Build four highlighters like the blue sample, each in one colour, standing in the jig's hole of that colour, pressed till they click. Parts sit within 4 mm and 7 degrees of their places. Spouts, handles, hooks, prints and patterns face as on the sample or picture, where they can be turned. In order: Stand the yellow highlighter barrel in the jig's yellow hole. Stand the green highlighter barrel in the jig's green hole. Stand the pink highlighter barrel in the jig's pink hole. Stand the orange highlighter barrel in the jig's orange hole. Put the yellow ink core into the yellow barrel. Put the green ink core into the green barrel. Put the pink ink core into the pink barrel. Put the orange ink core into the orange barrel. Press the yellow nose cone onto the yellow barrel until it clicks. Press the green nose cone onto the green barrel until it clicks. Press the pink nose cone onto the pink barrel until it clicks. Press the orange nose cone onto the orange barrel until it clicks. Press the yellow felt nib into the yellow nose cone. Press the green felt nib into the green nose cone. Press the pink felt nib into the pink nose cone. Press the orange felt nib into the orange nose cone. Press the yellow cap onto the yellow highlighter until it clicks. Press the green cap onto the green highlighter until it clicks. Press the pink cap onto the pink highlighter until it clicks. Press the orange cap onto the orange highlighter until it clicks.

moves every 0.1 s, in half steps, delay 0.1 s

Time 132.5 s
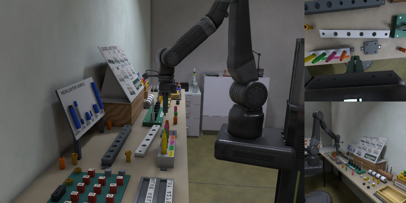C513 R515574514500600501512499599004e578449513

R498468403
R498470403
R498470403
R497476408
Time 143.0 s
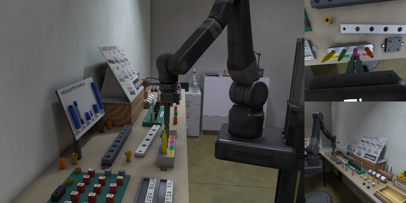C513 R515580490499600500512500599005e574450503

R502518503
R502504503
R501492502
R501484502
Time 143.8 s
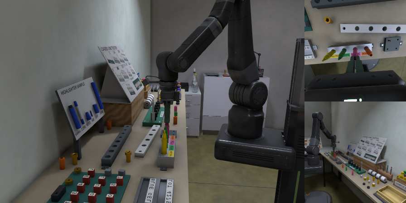C513 R516577490500600500512500599004e576450504

R501506502
R501512502500500500518
R501510502
hold
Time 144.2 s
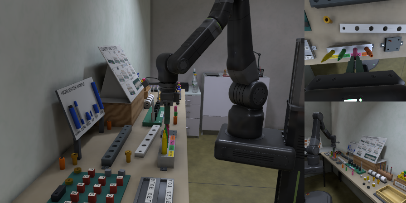C513 R516579490500600501512500599004e575450503

hold
hold
hold
hold
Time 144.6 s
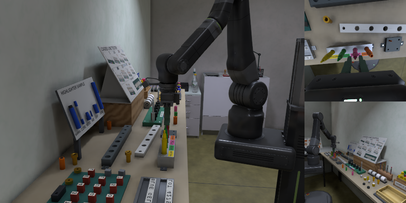C513 R516579490500600500512500599022e575450503

hold
R500480500
R500460503
R502452522
R500460543
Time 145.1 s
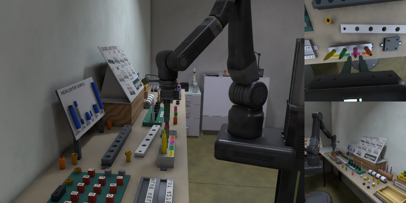C513 R515575490500600500512500599022e578449505

R500490568
R499522590
R498538601
R499540602
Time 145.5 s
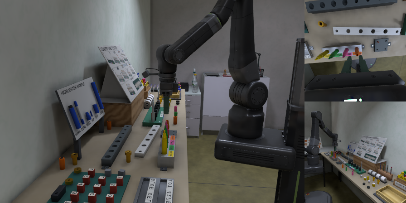C513 R515572504500600500512500599022e580448510

R499542602
R501548598
R499564577
R499574551
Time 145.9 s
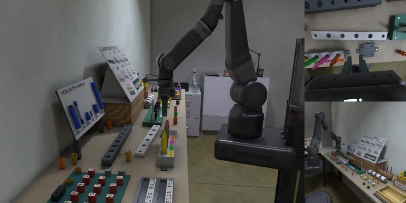C513 R515582526500600500512500599022e571451515

R500564526
R502544509
R503522500
hold
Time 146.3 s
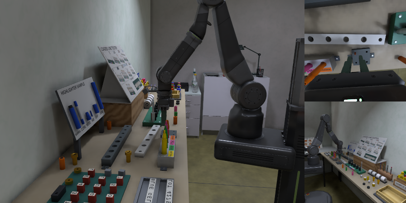C513 R515595534500600500512500599022e557456518

hold
hold
hold
R503516500
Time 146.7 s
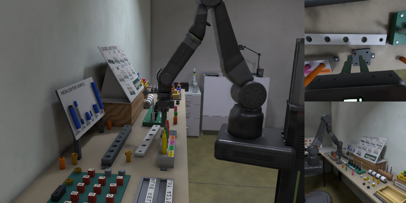C513 R515596533500600500512500599022e556456517

R503532500
R500538500
R502532499
R503518500
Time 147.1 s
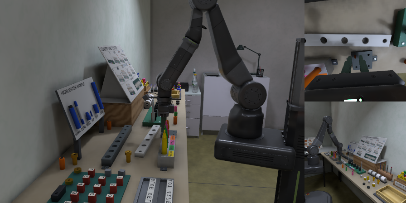C513 R515603533500600500512500599022e550459517

hold
hold
R503500500500500500478
hold
hold
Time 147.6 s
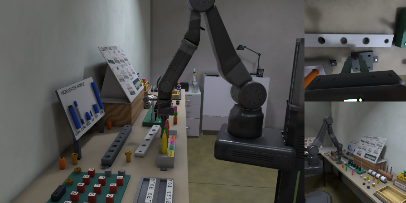C513 R515605533500600500512500599022e548461517

R500498500
hold
hold
R502482499
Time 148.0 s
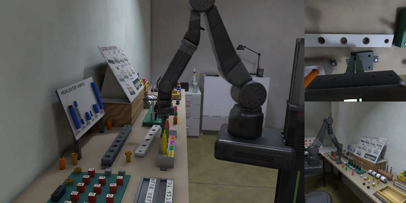C513 R515605533500600500512500599004e548461517

R502460499
R502436496
R503418490
R504414469
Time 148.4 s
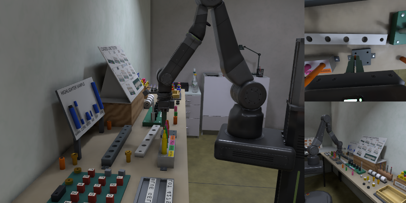C513 R515594533500600500512500599004e556456517

R505422445
R506436424
R507450411
R505460412
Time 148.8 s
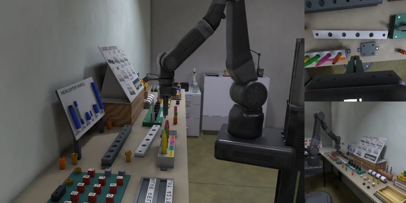C513 R516578519500600501512499599004e574450514

R505466422497500500500
R504482444
R503498465
R500502484
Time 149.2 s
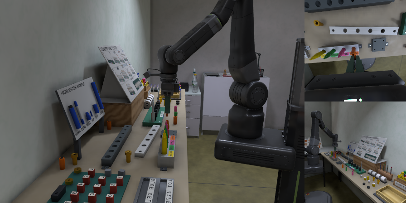C513 R517572504500600500512500599004e582448511

hold
R501500502
hold
R501502502
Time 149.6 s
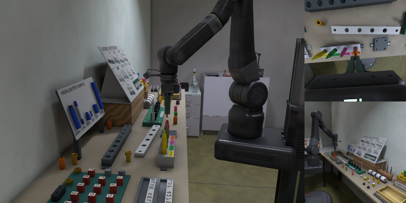C513 R517573503500600500512500599004e582448510

R503510500
R504518502
R501522502
R501522502
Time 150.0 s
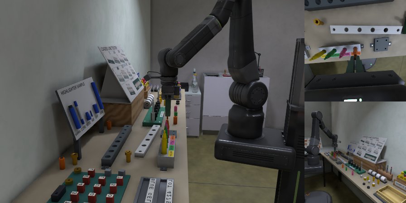C513 R517575503500600500512500599004e580448509

R501524502
R501528502
R500528500
R503534500
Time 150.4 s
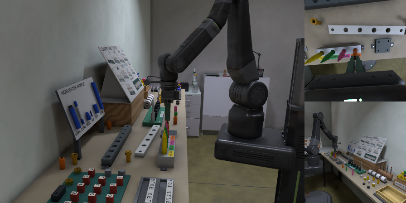C513 R517579503499600500512500599004e576450508

R504536502
R504532502
R504518502
R504506502
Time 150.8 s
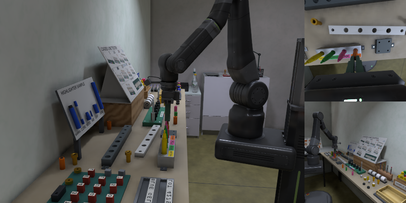C513 R517580503499600500512501599004e575450508

R501494502
R501484502
R501484502
hold
